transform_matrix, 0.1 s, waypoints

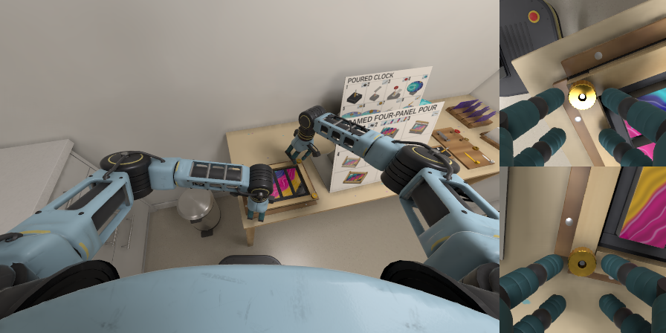R 560 -210 42, 0 0 -100, -45 89 0, 29, tips 19 -23 131, 19 22 131, -19 22 131, -19 -22 131. L 324 -29 43, 0 0 -100, 98 -19 0, 28, tips 19 22 131, 19 -22 131, -19 -22 131, -19 22 131. Base. Head 0 57. Camera 124 -1 646, 54 0 -84, 0 -100 0
right matrix: -0.891 -0.454 -0.003 0.560 -0.454 0.891 -0.004 -0.210 0.005 -0.002 -1.000 0.042; gripper: 0.029; thumb: 0.019 -0.023 0.131; index: 0.019 0.022 0.131; middle: -0.019 0.022 0.131; ring: -0.019 -0.022 0.131
left matrix: 0.187 0.982 -0.005 0.324 0.982 -0.187 -0.005 -0.029 -0.006 -0.004 -1.000 0.043; gripper: 0.028; thumb: 0.019 0.022 0.131; index: 0.019 -0.022 0.131; middle: -0.019 -0.022 0.131; ring: -0.019 0.022 0.131
base: 0.000 0.000 0.000
head: 0.001 1.001

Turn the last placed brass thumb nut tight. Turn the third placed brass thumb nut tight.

right matrix: -0.245 -0.970 -0.008 0.547 -0.970 0.245 -0.007 -0.201 0.009 0.006 -1.000 0.043; middle: -0.019 0.021 0.130; ring: -0.019 -0.021 0.131
left matrix: -0.602 0.798 -0.002 0.338 0.798 0.602 -0.006 -0.025 -0.004 -0.005 -1.000 0.043; ring: -0.019 0.021 0.131
head: 0.004 1.000
